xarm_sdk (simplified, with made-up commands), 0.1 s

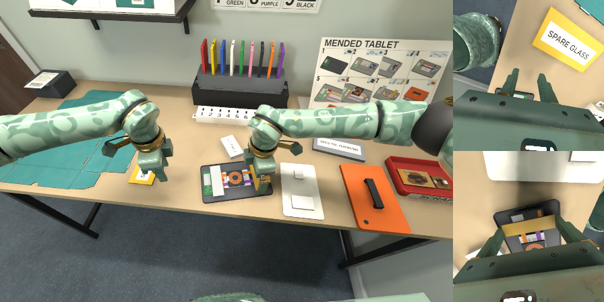R 464 -121 23, 1 0 -100, -100 -7 -1, 103. L 465 149 71, 1 -1 -100, 100 6 1, 40. Base. Head -4 52. Camera 154 -6 535, 62 -5 -78, -7 -100 0
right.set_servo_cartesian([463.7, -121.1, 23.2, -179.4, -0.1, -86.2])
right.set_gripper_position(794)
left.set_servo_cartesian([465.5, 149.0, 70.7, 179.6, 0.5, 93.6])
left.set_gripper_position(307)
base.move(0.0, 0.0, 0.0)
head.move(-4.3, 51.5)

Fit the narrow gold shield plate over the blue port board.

right.set_servo_cartesian([464.2, -121.2, 23.7, -179.4, 0.0, -86.2])
right.set_gripper_position(850)
left.set_servo_cartesian([465.4, 149.2, 70.5, 179.6, 0.5, 93.6])
head.move(-4.2, 51.5)
